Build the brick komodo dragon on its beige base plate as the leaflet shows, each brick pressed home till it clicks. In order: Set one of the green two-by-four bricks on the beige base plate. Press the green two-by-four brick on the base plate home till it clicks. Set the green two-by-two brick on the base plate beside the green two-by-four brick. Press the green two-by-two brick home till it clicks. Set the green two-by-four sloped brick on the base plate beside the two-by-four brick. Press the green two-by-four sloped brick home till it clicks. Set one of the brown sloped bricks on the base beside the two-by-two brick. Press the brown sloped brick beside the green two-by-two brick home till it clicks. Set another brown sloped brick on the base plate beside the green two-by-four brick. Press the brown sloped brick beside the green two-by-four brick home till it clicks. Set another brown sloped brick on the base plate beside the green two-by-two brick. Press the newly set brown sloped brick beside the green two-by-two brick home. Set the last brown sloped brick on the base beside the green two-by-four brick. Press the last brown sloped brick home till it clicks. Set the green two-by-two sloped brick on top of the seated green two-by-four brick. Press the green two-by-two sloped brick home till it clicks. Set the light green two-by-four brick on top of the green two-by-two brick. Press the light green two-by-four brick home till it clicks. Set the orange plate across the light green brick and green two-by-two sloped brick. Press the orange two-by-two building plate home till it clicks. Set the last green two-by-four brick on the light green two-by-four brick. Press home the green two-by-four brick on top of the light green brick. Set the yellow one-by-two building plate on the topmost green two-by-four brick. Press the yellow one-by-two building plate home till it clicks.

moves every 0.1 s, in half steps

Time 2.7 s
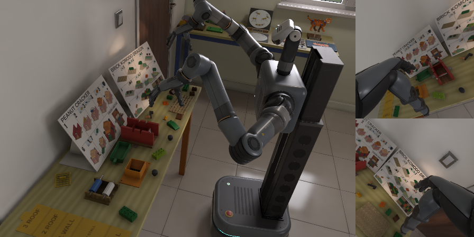C536 R512664634500600500401500510096t517487622i529606624m506607625r482607621e598656681 L500673511501600499599499489096t517513622i529394623m506393625r482393621e570674447

hold
hold
R499500496496502501500
R497502489490504499500
R495504482484506499500
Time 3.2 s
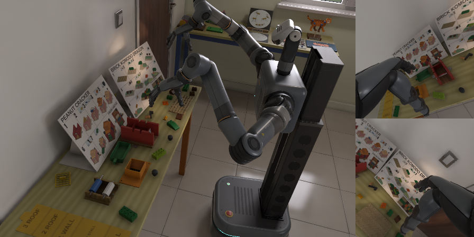C536 R512664633501600496401501512096t517487622i529606624m506607625r482607621e598656681 L500673511501600499599499489096t517513622i529394623m506393625r482393621e570674447

R492504477477508499500e500500500
R492502472471510500500e504498501
R491498466463514499500e498504499
R489498461455518497500e499512502
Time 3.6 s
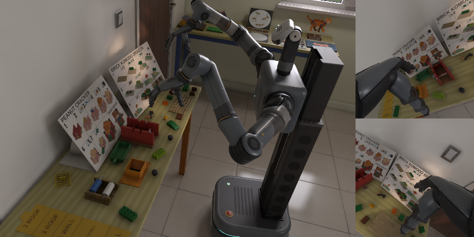C536 R510664626500597475402505519096t517487622i529606623m506607625r482607621e598657681 L500673511501600499599499489096t517513622i529394623m506393625r482393621e570674447

R485496458450520493500e498512501
R484490456445524490500e499510502
R482484455437528487500e501510502
R479478458430530483500e499514502
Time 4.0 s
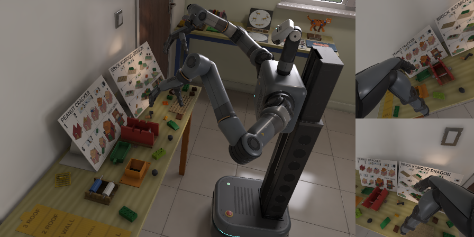C536 R506662615498578438408522531096t517487622i529606623m506607625r482607621e597659681 L500673511501600499599499489096t517513622i529394623m506393625r482393621e570674447

R474472463425534478500e499512502
R469468470421538472500e499514502
R465462479416542467500e499516502
R458458494410544460500e499518502
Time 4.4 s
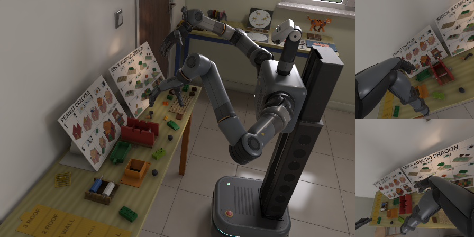C536 R499653607486531406426560531096t517487622i529606623m506607625r482607621e596662681 L500673511501600499599499489096t517513622i529394623m506393625r482393621e570674447

R452458509405544455500e501516502
R445462523402546450500e501518502
R439468538398546444500e501518502
R436472546394544443500e496518499
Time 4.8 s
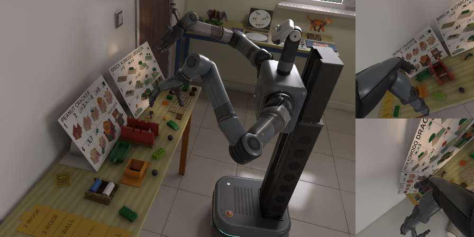C536 R486642612454473415461592492096t517487622i529606623m506607625r482607621e596666681 L500673511501600499599499489096t517513622i529394623m506393625r482393621e570674447

R435474550389542440500e494516498
R437474542382538440500e489514495
R443474525379534443500e485508494
R452482500384530449500e478504489 Le501500498
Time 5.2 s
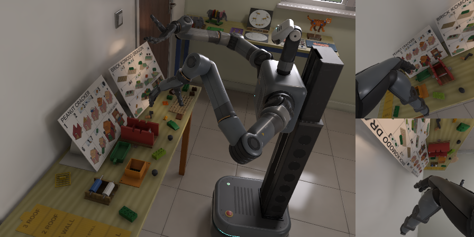C536 R471636623417451472487565425096t517487622i529606623m506607625r482607621e593668680 L500673511501600499599499489096t517513622i529394623m506393625r482393621e570673447

R460494482392526449500
R467514471401524447500
R474532469405524447500
R482552470410524444500
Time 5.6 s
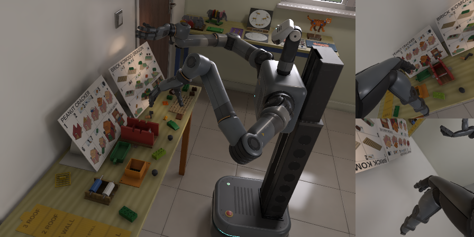C536 R462640620403486518482499402096t517487622i529606623m506607625r482607621e587668677 L500673511501600499599499489096t517513622i529394623m506393625r482393621e570673447

R490564476417528444500e477494485
R494564492425534444500e477498485
R497558518431540446500e483496489
R501542544438542448500e486494490
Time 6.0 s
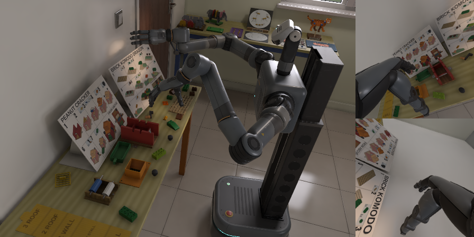C536 R460656620416541534449460424096t517487622i529606623m506607625r482607621e583667674 L500673511501600499599499489096t517513622i529394623m506393625r482393621e570673447

R508530563449540454500e495496496
R515522567457536456500e497496497
R521518563461532457500e497496497
R527518548464524460500e497498497
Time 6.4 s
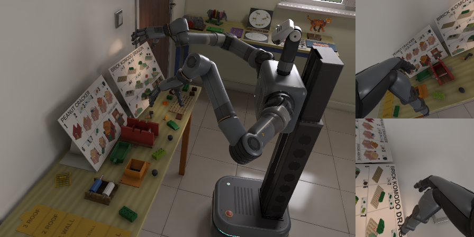C536 R464663634446578532418461457096t517487622i529606623m506607625r482607621e582666673 L500673511501600499599499489096t517513622i529394623m506393625r482393621e570674447

R531520534468518461500e500500500
R535524523472514462500e495498496
R536524513474510463500e495500496
R536524505475508465500e495504496
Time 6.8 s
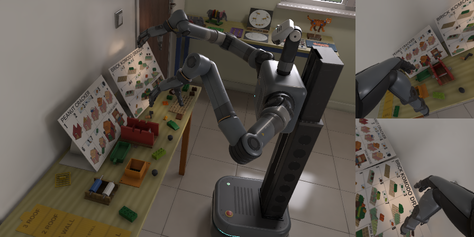C536 R473669639474595516406479474096t517487622i529606623m506607625r482607621e581666673 L500673511501600499599499489096t517513622i529394623m506393625r482393621e570674447

R534522500480506469500
R528520496483504474500
R524514497485504479500
R520510497490502484500
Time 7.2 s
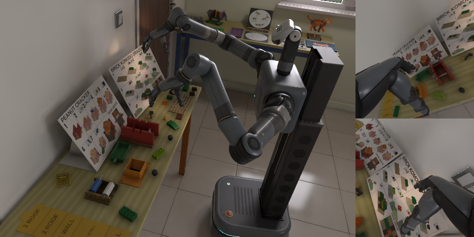C536 R480673638494600503402495479096t517487622i529606623m506607625r482607621e581666672 L500673511501600499599499489096t517513622i529394623m506393625r482393621e570674447

R515506498493500488500
R509502498
hold
hold
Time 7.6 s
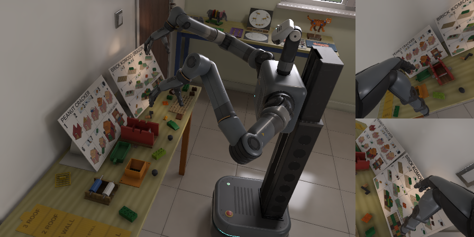C536 R482674637500600500402500479096t517487622i529606623m506607625r482607621e581666672 L500673511501600499599499489096t517513622i529394623m506393625r482393621e570674447

hold
R500496500 L500496500
R500486500e498488499 L500484500e500486500
R500472500e498472499 L502470501e500470500
R502458501e500458500 L502458501e500460500
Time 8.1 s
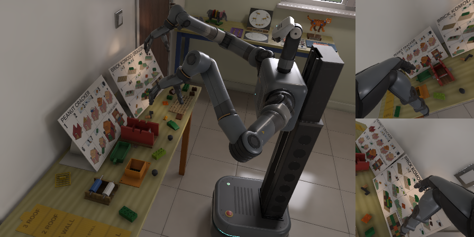C536 R482671637500600500402500479096t517487622i529606623m506607625r482607621e581663672 L500669511501600499599499489096t517513622i529394623m506393625r482393621e570670447

R502448501e499454498 L502450499e497456503
R500452500e497460497 L501452498e497460503
R500456500e497462497 L500456500e499460502
R500460500e500458500 L499460502e500458500
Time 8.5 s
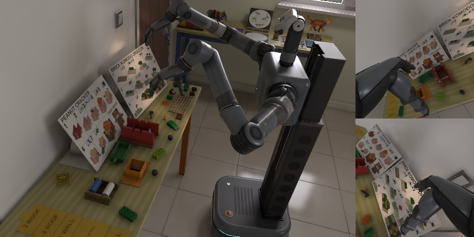C536 R482660637500600500402500479096t517487622i529606623m506607625r482607621e580654672 L500659511501600499599499489096t517513622i529394623m506393625r482393621e570661448

R500466500e502462501 L500466500e502464501
R500462500e500462500 L500464500e500464500
R501458498e500458500 L500458500e500458500
R500458500e500458500 L500458500e501456498
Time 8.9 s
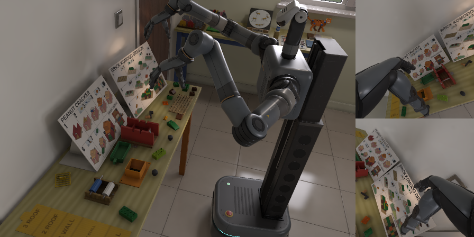C536 R482651637500600500402500479096t517487622i529606623m506607625r482607621e580645672 L500650511501600499599499489096t517513622i529394623m506393625r482393621e570652448

R502466501e500466500 L501466498e502464499
R502468501e500470500 L500468500e502468501
R500468500e501464502 L500466500e502466501
R500472500e503462503 L502472501e505464497
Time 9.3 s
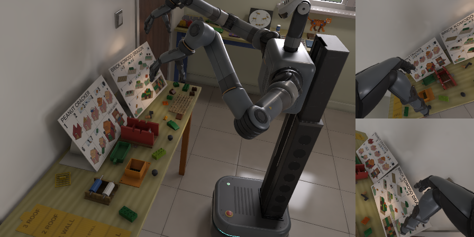C536 R482644637500600500402500479096t517487622i529606623m506607625r482607621e580637672 L500642511501600499599499489096t517513622i529394623m506393625r482393621e570644448

R500484500e501476502 L502484501e503478497
R500494500
hold
hold
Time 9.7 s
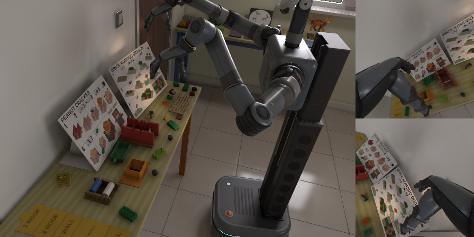C536 R482642637500600500402500479096t517487622i529606623m506607625r482607621e581634672 L500641511501600499599499489096t517513622i529394623m506393625r482393621e570642447

hold
hold
hold
Rr501492501
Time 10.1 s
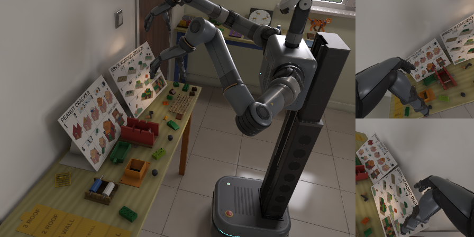C536 R482642637500600500402500479096t517487622i529606623m506607625r482607621e581634672 L500641511501600499599499489096t517513622i529394623m506393625r482393621e570642447

R500500500r503463497
Rr505438472
Rr504448451
Rr501475456
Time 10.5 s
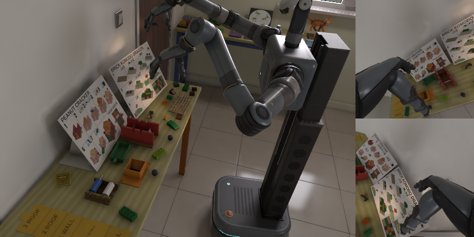C536 R482642637500600500402500479096t517487622i529606623m506607625r487544593e581634672 L500641511501600499599499489096t517513622i529394623m506393625r482393621e570642447

Rr500495477
Rr500498492
Rr500500495
R509508505500496500500t500505501i499495501m500494500
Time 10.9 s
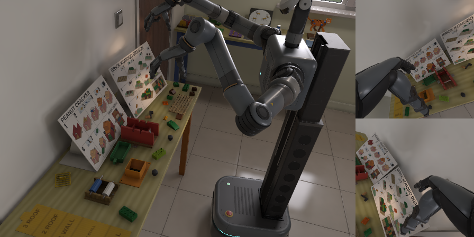C536 R482642637500600500402500479096t517487622i529606623m506607625r487539569e581634672 L500641511501600499599499489096t517513622i529394623m506393625r482393621e570642447

R523526513500490500500t500511502i499489501m500489500
R541544525498482499500t500509502i499493501m500489500
R553560532500474500500t500504501i500495500m500495500
R560568537500472500500i500497500m500497500
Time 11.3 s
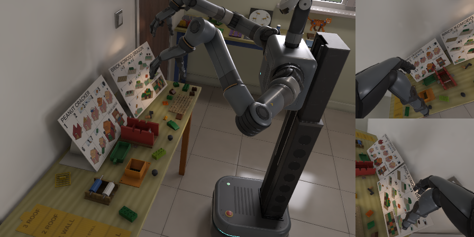C536 R490651642500600500406500467083t517496624i528596625m506596625r487540567e590638679 L500641511501600499599499489096t517513622i529394623m506393625r482393621e570642447

R563570535500472500500
R561570535501470498500
R561570535499470498500
R561570535499470498500t500502499
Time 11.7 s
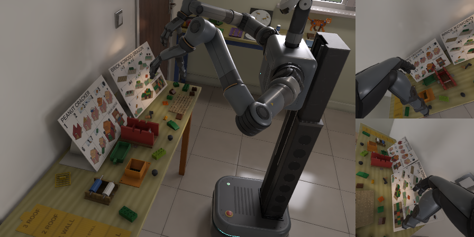C536 R503667649500600500415500447082t517496624i528594625m506594625r487540567e607640685 L500641511501600499599499489096t517513622i529394623m506393625r482393621e570642447

R560570537500470500500t500503500
R557574534500470500500i500498500m500498500r500500499e553490510
R553578532501472498500i500501500m500499500e542494506
R550580529501470498500t500503500i500499500m500499500e532500503
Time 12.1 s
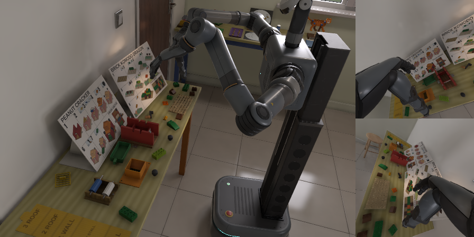C536 R516683657500600500429500430078t517499624i528593625m506593625r487540566e619639687 L500640511501600499599499489096t517513622i529394623m506393625r482393621e570642447

R544584526500470500500t500501500i500501500m500501500
R539590524500470500500
R534592520501470498500
R526594516501470498500
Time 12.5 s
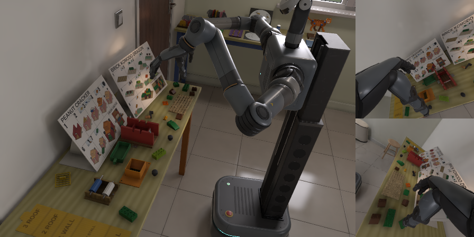C536 R525702662500600500447500415077t517500624i528594625m506594625r487540566e623644688 L500640511501600499599499489096t517513622i529394623m506393625r482393621e570642447

R522596511501470498500
R517594507500472500500
R509592505500474500500
R506574502500478500500
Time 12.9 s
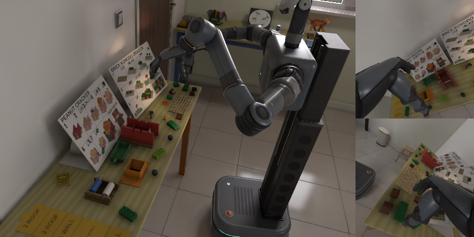C536 R528723664500600499466499406077t517500624i528594625m506594625r487540566e619657686 L500641511501600499599499489096t517513622i529394623m506393625r482393621e570642447

R502550501502486501500
R500526500502494501500
R500510500
hold
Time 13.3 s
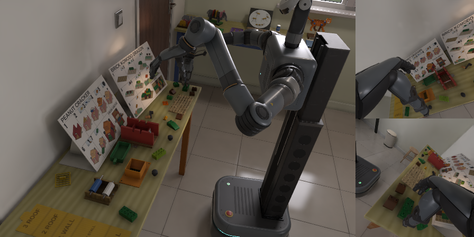C536 R528730664500600500473500404077t517500624i528594625m506594625r487540566e617661684 L500641511501600499599499489096t517513622i529394623m506393625r482393621e570642447

hold
hold
R498516501500498500500
R493532502e485512494
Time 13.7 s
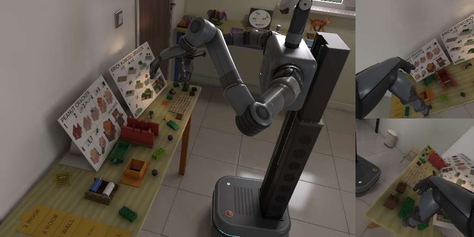C536 R528733664500600499473500404077t517500624i528594625m506594625r487540566e617662684 L500640511501600499599499489096t517513622i529394623m506393625r482393621e570642447

R495536503
R498532501
R502528501
R500520500
